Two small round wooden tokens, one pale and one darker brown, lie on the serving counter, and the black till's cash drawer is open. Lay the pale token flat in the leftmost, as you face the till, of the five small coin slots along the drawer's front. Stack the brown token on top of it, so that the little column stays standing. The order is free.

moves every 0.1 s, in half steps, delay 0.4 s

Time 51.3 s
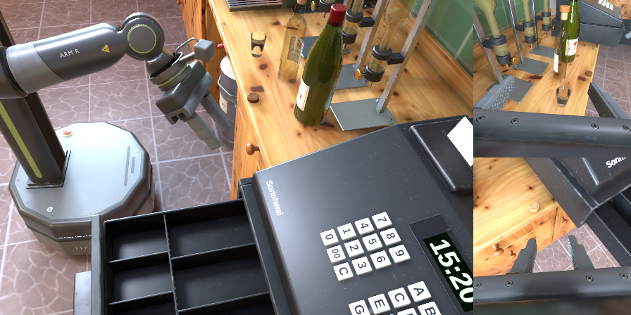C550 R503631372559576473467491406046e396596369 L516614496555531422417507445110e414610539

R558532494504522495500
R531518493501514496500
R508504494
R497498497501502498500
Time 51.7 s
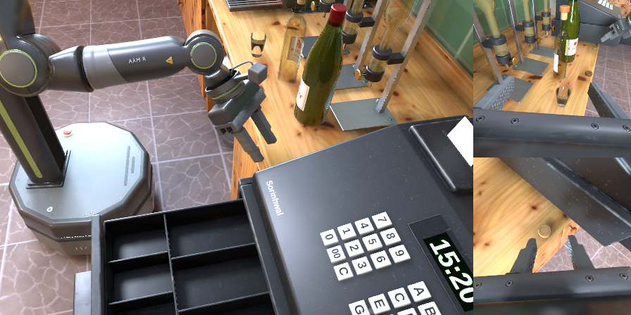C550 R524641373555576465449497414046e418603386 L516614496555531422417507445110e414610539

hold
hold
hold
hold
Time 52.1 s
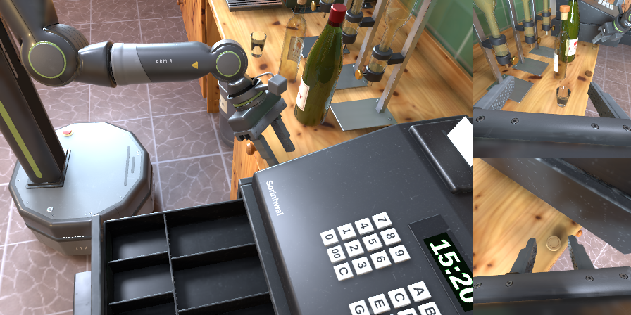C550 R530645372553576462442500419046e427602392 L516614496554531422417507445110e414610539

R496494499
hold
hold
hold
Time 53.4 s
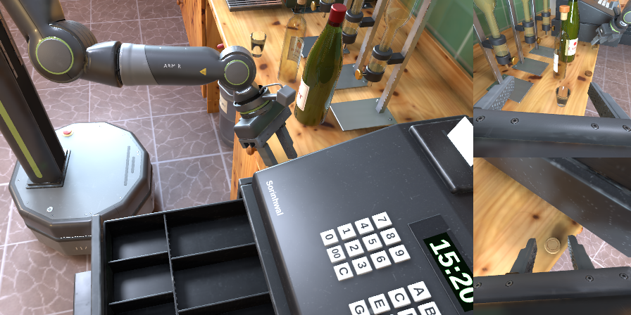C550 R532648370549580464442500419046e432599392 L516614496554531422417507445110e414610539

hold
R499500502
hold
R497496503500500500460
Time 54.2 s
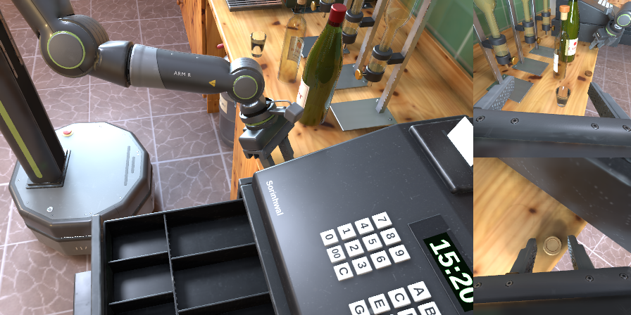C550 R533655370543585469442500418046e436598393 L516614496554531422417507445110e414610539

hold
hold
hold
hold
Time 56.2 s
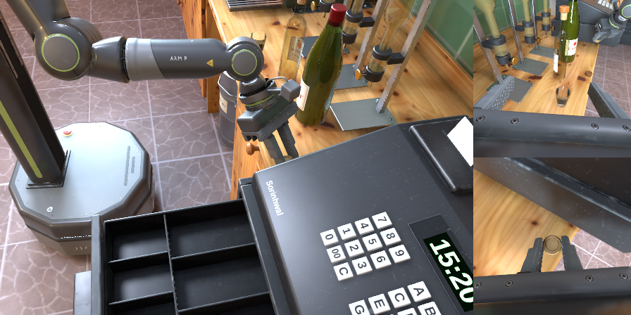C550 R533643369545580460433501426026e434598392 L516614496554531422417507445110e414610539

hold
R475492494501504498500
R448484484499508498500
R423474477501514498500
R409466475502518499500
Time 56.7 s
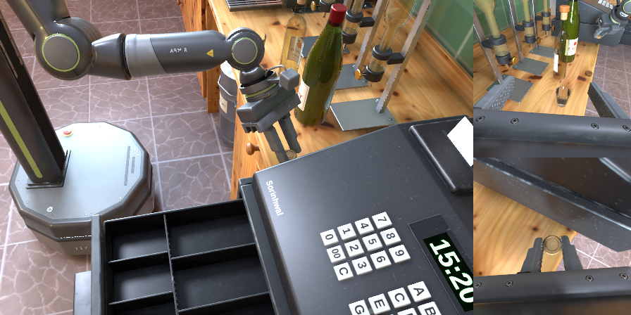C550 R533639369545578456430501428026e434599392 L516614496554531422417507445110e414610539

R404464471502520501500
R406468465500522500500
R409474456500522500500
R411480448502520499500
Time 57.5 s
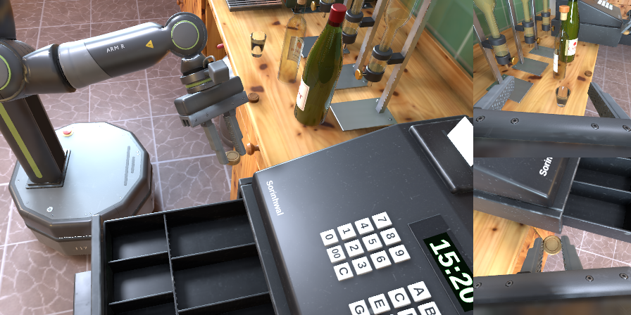C550 R503630358536577448416503445026e411598375 L516614496554531422417507445110e414610539

R426498428496528507500
R422498435496528507500
R434500449499522504500
R450504464501514502500
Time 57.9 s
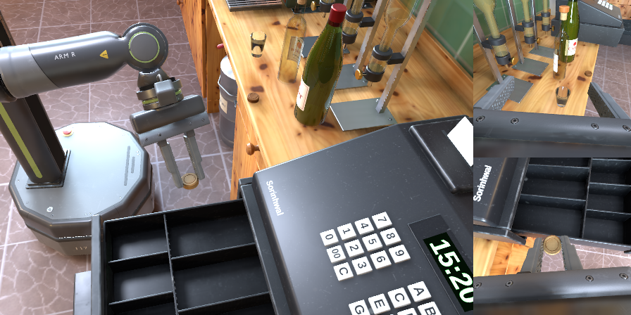C550 R486628343530578445410505458026e397587360 L516614496554531422417507445110e414610539

R472502481
R491500495500502500500
R499498502
hold
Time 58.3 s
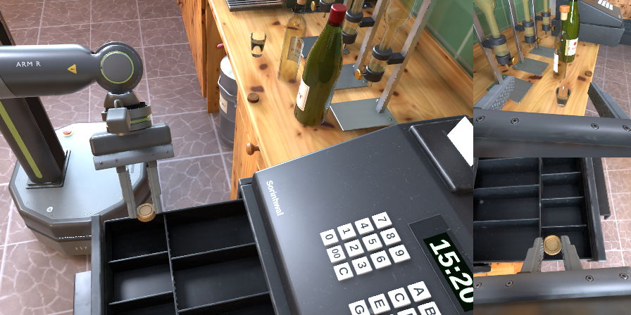C550 R470629328515578439403500476026e390576351 L516614496554531422417507445110e414610539

R498502499502500501500
R498522491510500501500
R501544484516500503500
R502558488514500502500
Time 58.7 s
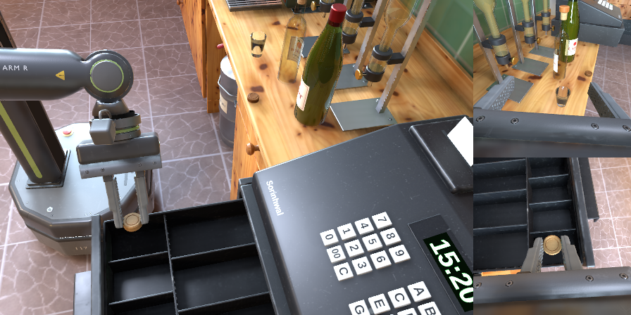C550 R467630326513579440402500479026e388574350 L516614496554531422417507445110e414610539

R499562496508500500500
R498550499
R498534501
R497522503
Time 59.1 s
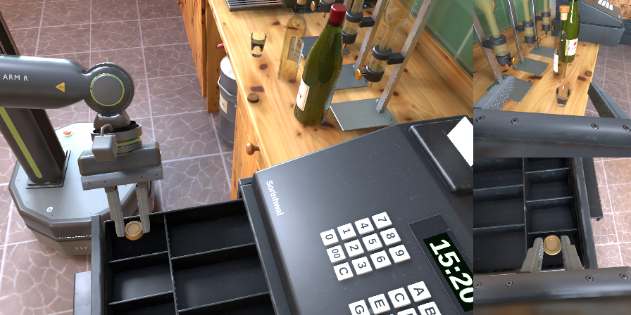C550 R467635324512583445402500479026e389574350 L516614496554531422417507445110e414610539

R499514504500500500510
R498506501
hold
R498498501
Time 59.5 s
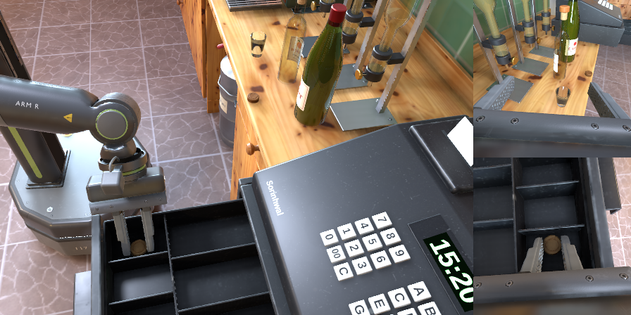C550 R468646323511585448402500479026e390582355 L516614496554531422417507445110e414610539

hold
hold
hold
hold
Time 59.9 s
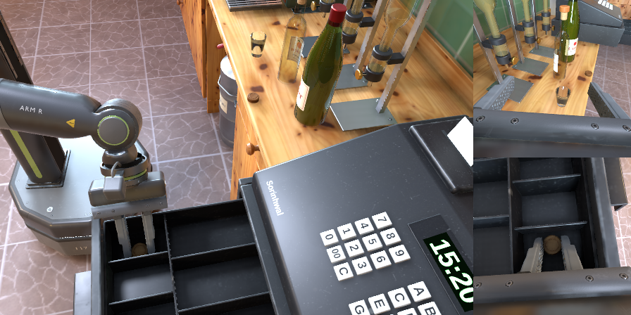C550 R468649323511585448402500479026e390584356 L516614496554531422417507445110e414610539

R498478501
R498460501500498500500
R498446501
R500440506500498500500
R515446532498488501500
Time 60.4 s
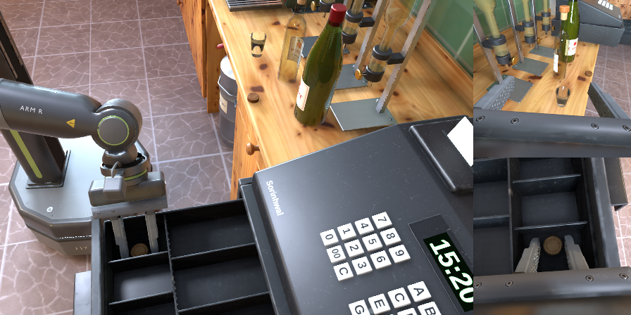C550 R468649323511585448402500479036e390584356 L516614496554531422417507445110e414610539

R535458563495476503510
R547474585494470500500
R550486597492466498500
R550494603493466496500
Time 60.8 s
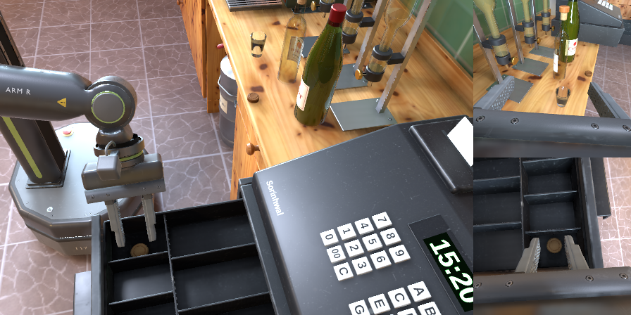C550 R468637324512585448403500476036e389576351 L516614496554531422417507445110e414610539

R549498602493468494500
R547502602497468491500
R546508604498468491500
R546514604498470491500
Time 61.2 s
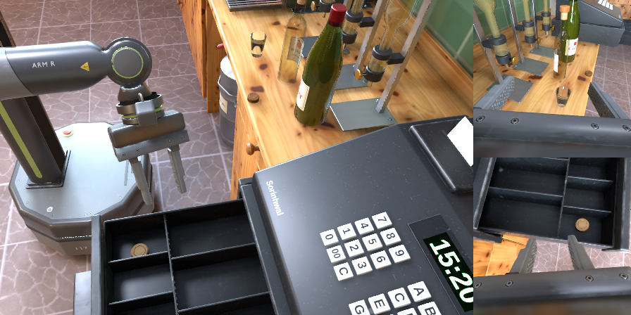C550 R478632340523582448410498457046e393583356 L516614496554531422417507445110e414610539

R546520604500472492500
R544524603500470492500
R542526603500470494500
R542526604499470496500
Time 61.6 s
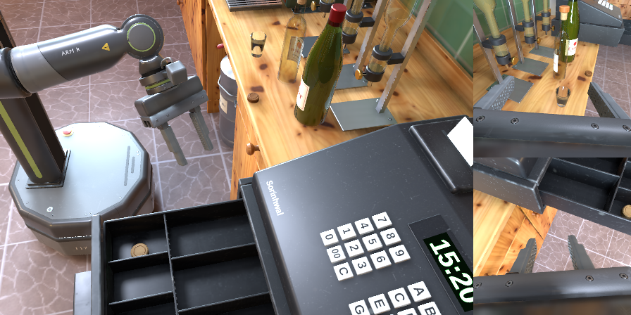C550 R490634365541579454425501434046e396599372 L516614496554531422417507445110e414610539

R540524604501470496500
R540524604501470498500
R540520604498470499500
R541512606496468501500
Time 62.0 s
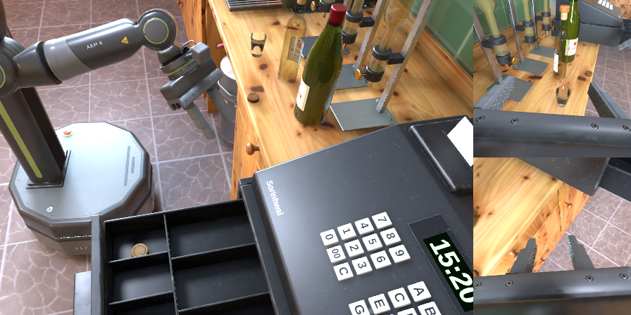C550 R501639388554576465442505419046e399610392 L516614496554531422417507445110e414610539

R538506603496468501500
R532502587496472501500
R523500563496480501500
R511500534498490501500
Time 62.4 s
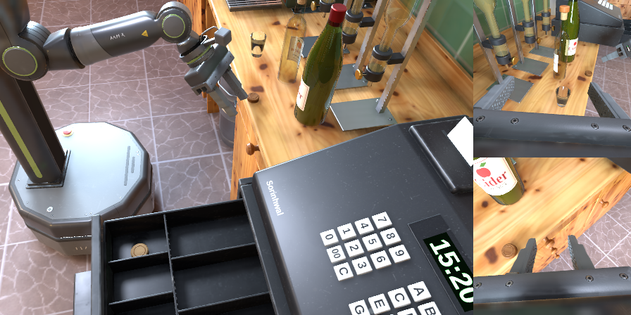C550 R510645411561576478462504408046e404615411 L516614496554531422417507445110e414610539

R501498511500496500500
hold
hold
hold
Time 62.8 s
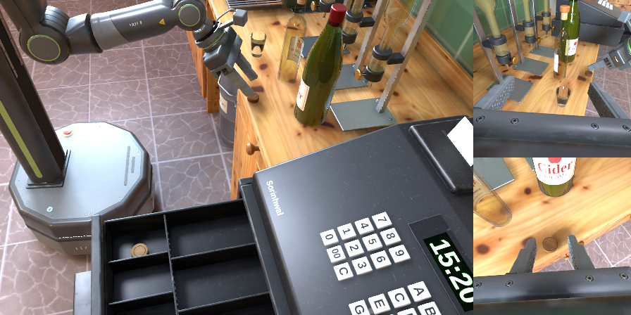C550 R517646428564576486479500402046e410615425 L516614496554531422417507445110e414610539

hold
R498500499
hold
R498500499
hold
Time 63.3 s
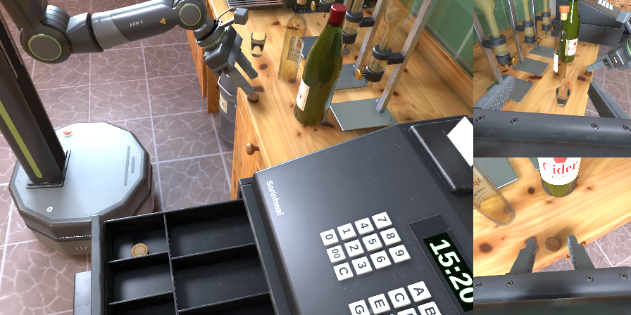C550 R517646428564576487480500402046e410615425 L516614496554531422417507445110e414610539

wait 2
R506510500500500506500
R513522498502500513500
R511524497504500514500
R505520497502500513500
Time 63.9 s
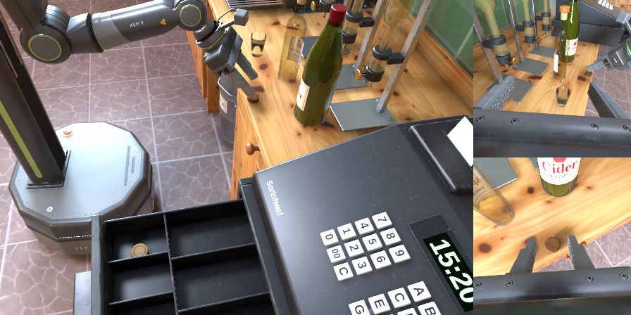C550 R517646428564576487480500402046e410615425 L516614496554531422417507445110e414610539

R500516500502500513500
R498514501502500509500
R498514501501500504500
R499514502
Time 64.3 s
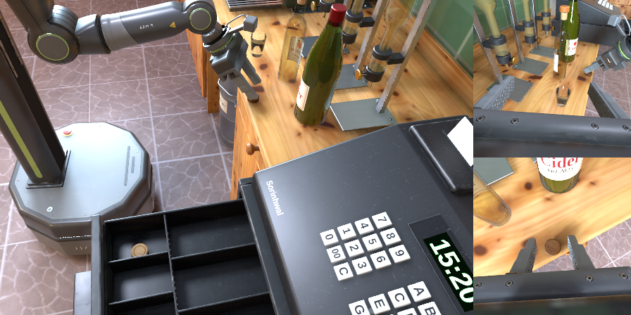C550 R519650428558581488480500402046e415614423 L516614496554531422417507445110e414610539

R500508500
hold
hold
R496498501500500500460
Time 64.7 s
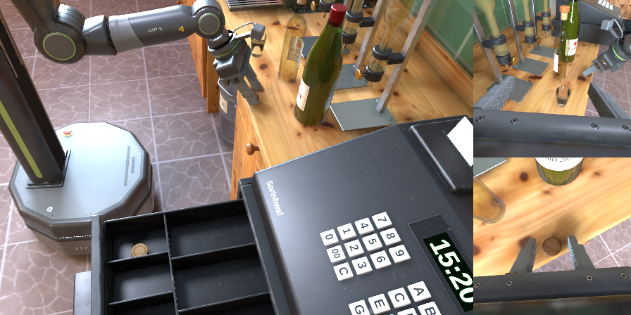C550 R520654428552585489480500402046e418613423 L516614496554531422417507445110e414610539

R498498501500500500460
R498498501500500500460
R498498501500500500460
R498500499500500500470
hold
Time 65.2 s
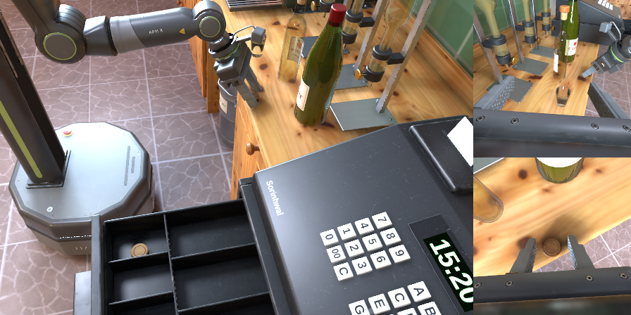C550 R520655428552585489480500402046e418613423 L516614496554531422417507445110e414610539

hold
hold
hold
hold
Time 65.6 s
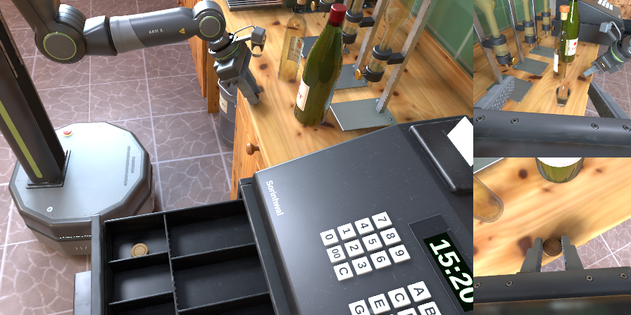C550 R520655428552585489480500402027e419613423 L516614496554531422417507445110e414610539

R498480499499506498500
R499460498498514493500
R499446498497522489500
R499442498496526486500
R499448498495524488500
R501460498497518491500
R501478498
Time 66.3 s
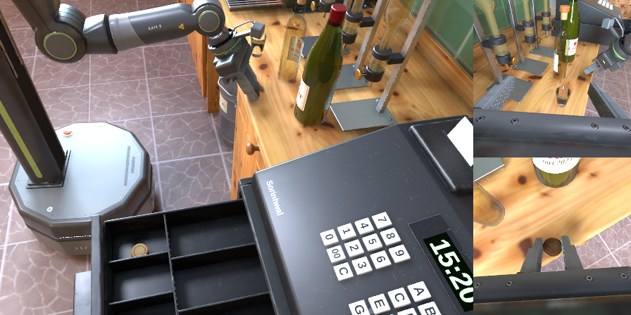C550 R520651427553583486475500403027e418613424 L516614496554531422417507445110e414610539

hold
hold
hold
R483494474499508498500
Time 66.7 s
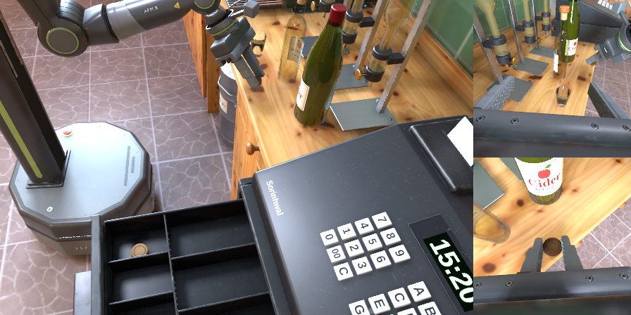C550 R520641427557578474459500409027e418613429 L516614496554531422417507445110e414610539

R469490445499516498500
R459488421501520498500
R453486406501524498500
R449484399500526500500
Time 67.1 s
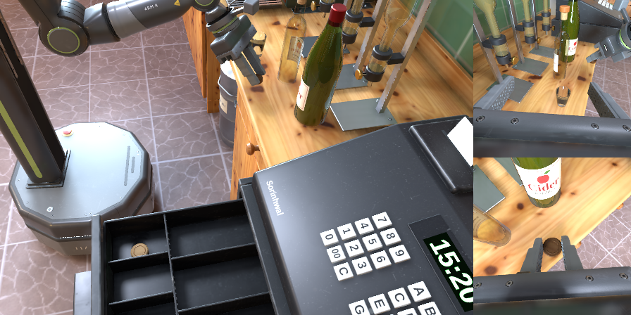C550 R520640426557578474458500409027e418613429 L516614496554531422417507445110e414610539

R449484399500526500500
R448486403500526500500
R447486405500526500500
R447484405500526500500
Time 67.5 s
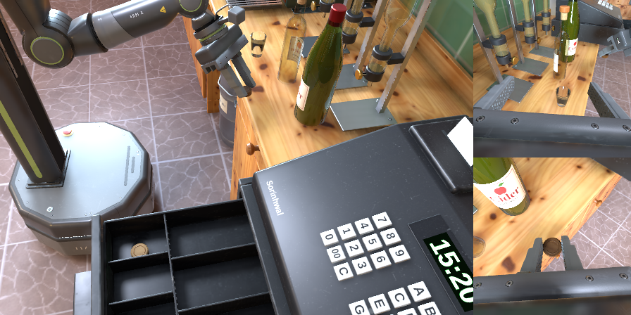C550 R512638410554577466445501416027e412615418 L516614496554531422417507445110e414610539

R447484405500526500500
R445484404500526500500
R445484404500526500500
R445484404500526500500
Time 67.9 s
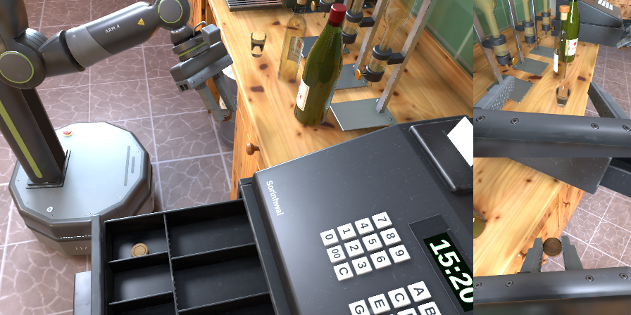C550 R501635388546577456430501429027e406612399 L516614496554531422417507445110e414610539

R445484406499526502500
R444484408499526502500
R442486407499526502500
R443492406501528502500
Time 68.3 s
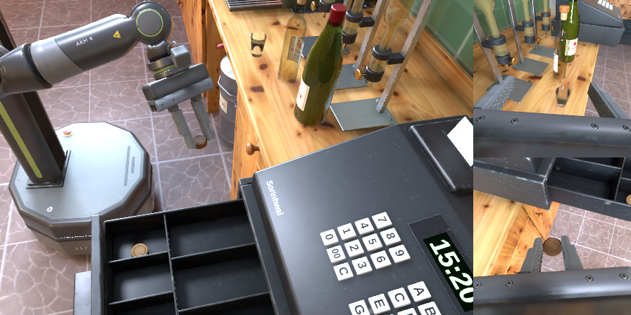C550 R489632367537577448417502444027e399603379 L516614496554531422417507445110e414610539

R444498408501528502500
R454502425501522502500
R464504447502516501500
R479502473500508500500
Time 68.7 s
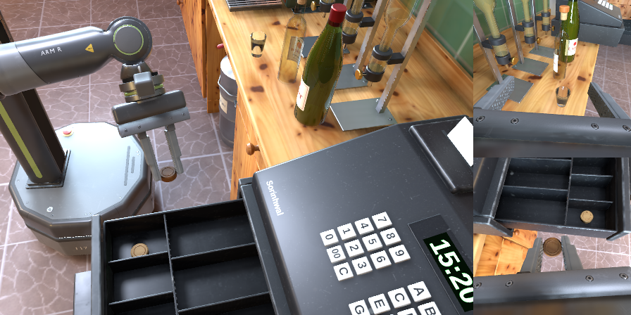C550 R477629346525577442408501462027e392588360 L516614496554531422417507445110e414610539

hold
hold
hold
hold
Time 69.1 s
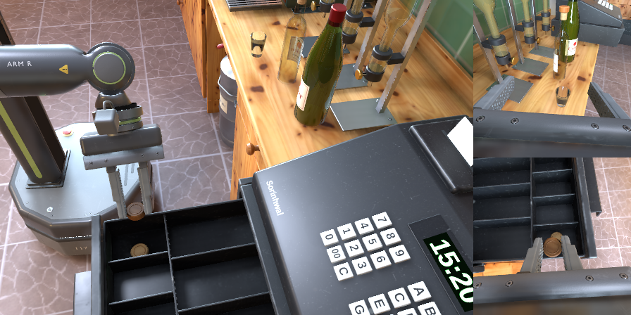C550 R467630329514579440402500478027e388575351 L516614496554531422417507445110e414610539

hold
hold
R497496503
hold
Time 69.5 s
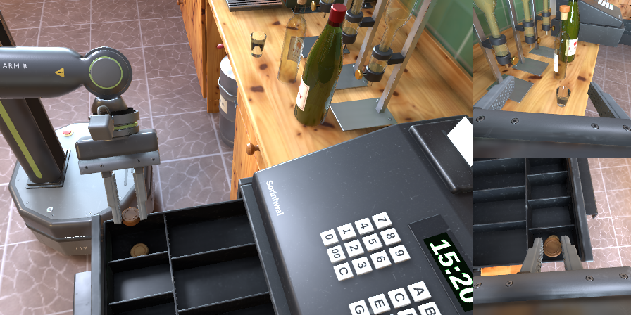C550 R466630328513578439402500479027e387574350 L516614496554531422417507445110e414610539

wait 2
R503510484506500502500
R505526468512500502500
R506548473514500502500
R502560486514500502500
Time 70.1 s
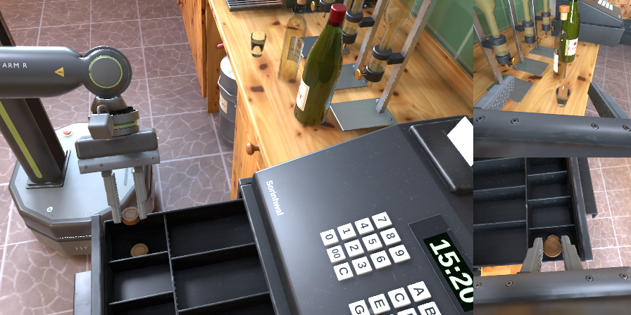C550 R466630328513578439402500479027e387574350 L516614496554531422417507445110e414610539

R499554496
R498536501
R497516503
hold
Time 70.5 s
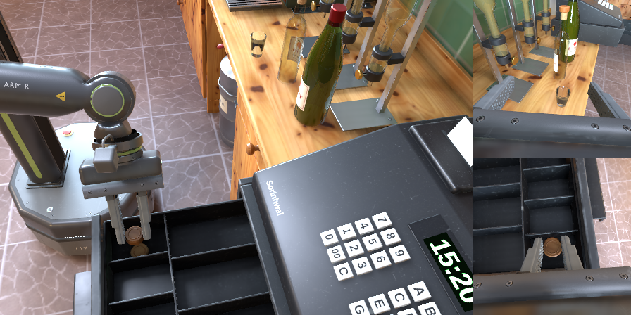C550 R467638322511584446402500479027e389575350 L516614496554531422417507445110e414610539

hold
hold
R498502501
R498506501500498500510
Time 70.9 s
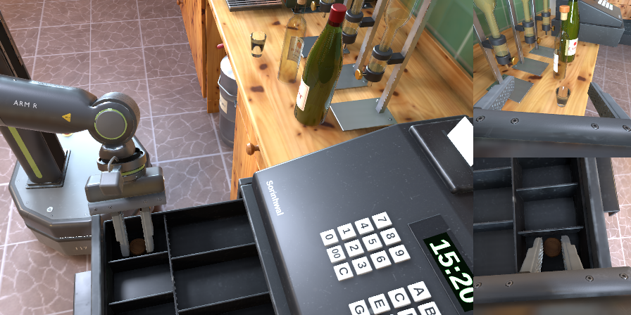C550 R468645322511585448402500479027e390580354 L516614496554531422417507445110e414610539

R498504501500498500509
hold
hold
hold
hold
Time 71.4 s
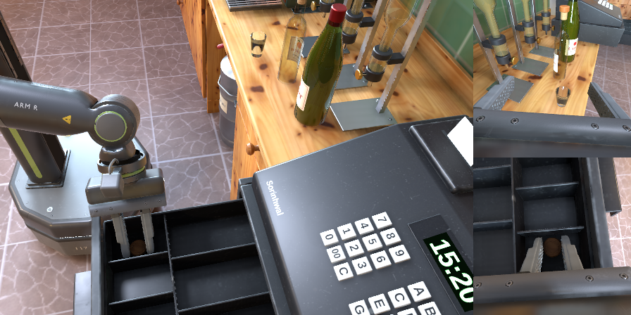C550 R468646322512585448402500478027e390581355 L516614496554531422417507445110e414610539

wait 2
R498480501
R498460501
R498442501498500499500
R496432505494500498500
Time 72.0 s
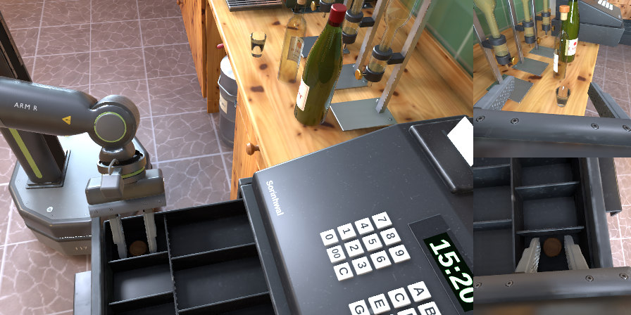C550 R467646322512585448402500478036e390581355 L516614496554531422417507445110e414610539

R494422519484500497500
R490420534476502495534
R490434541480502496500
R489456536487502496500
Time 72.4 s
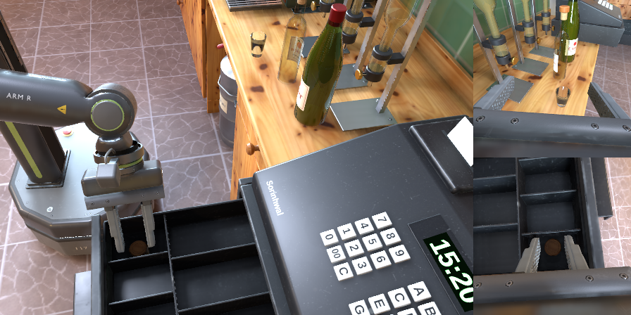C550 R467639322512585448402500478036e389576351 L516614496554531422417507445110e414610539

R494478521492500498500
hold
hold
hold
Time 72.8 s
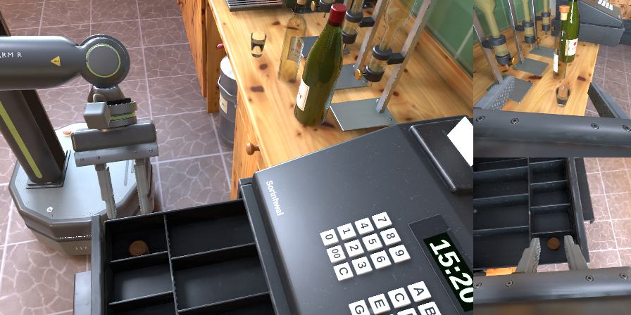C550 R466623328513577437402500479037e388570348 L516614496554531422417507445110e414610539

hold
R497498503
hold
hold
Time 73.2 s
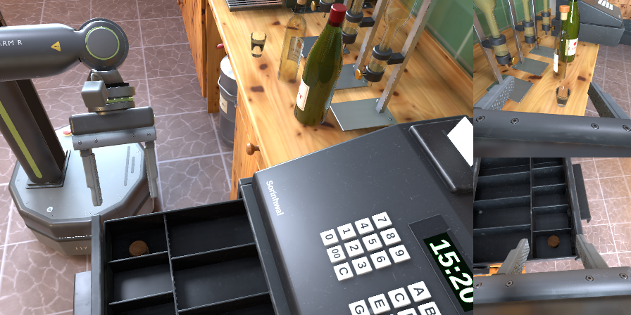C550 R465621330514574435402500479070e387571348 L516614496554531422417507445110e414610539

hold
hold
hold
hold
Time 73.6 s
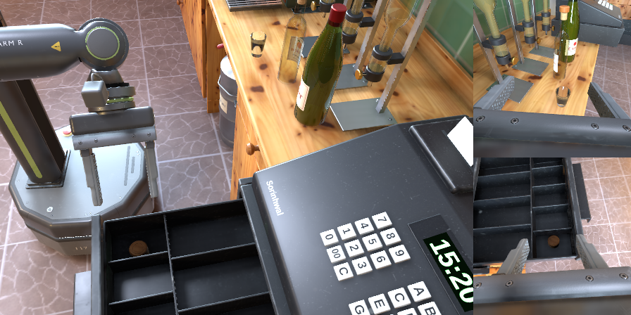C550 R465621331514574435402500479070e387571348 L516614496554531422417507445110e414610539

hold
hold
hold
hold
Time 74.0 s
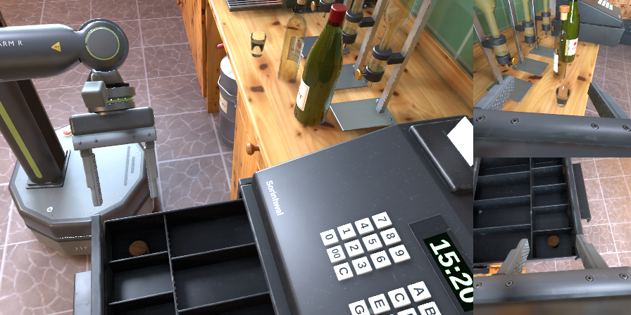C550 R465621331514574435402500479070e387571348 L516614496554531422417507445110e414610539

hold
hold
hold
hold
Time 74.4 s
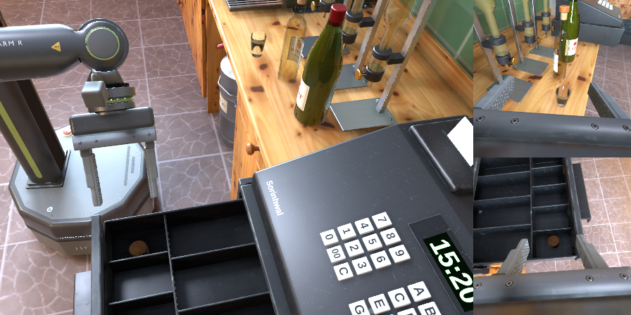C550 R465621331514574435402500479070e387571348 L516614496554531422417507445110e414610539

done
